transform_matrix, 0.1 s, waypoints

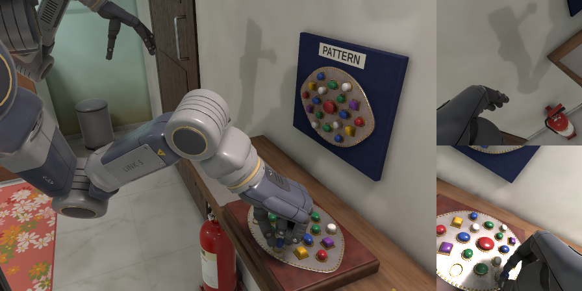R 446 -284 53, 0 0 -100, 94 -34 0, 2, tips 15 35 125, 16 59 126, 7 45 65, -10 42 58, -22 41 53. L 334 341 232, 0 0 -100, -100 0 0, 96, tips 15 12 123, 21 -106 124, 4 -106 125, -13 -107 122, -28 -104 102. Base. Camera 227 -611 424, 31 83 -47, 93 -37 -4
right matrix: 0.343 0.939 0.001 0.446 0.939 -0.343 -0.003 -0.284 -0.003 0.002 -1.000 0.053; gripper: 0.002; thumb: 0.015 0.035 0.125; index: 0.016 0.059 0.126; middle: 0.007 0.045 0.065; ring: -0.010 0.042 0.058; little: -0.022 0.041 0.053
left matrix: 0.000 -1.000 -0.002 0.334 -1.000 0.000 0.003 0.341 -0.003 0.002 -1.000 0.232; gripper: 0.096; thumb: 0.015 0.012 0.123; index: 0.021 -0.106 0.124; middle: 0.004 -0.106 0.125; ring: -0.013 -0.107 0.122; little: -0.028 -0.104 0.102
base: 0.000 0.000 0.000

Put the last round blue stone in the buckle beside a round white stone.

right matrix: 0.342 0.940 0.001 0.445 0.940 -0.342 -0.003 -0.284 -0.003 0.002 -1.000 0.047; gripper: 0.000; thumb: 0.015 0.044 0.123; index: 0.017 0.050 0.123; middle: 0.007 0.045 0.064; ring: -0.010 0.041 0.058; little: -0.021 0.041 0.053
left matrix: 0.000 -1.000 -0.001 0.334 -1.000 0.000 0.002 0.341 -0.002 0.001 -1.000 0.232
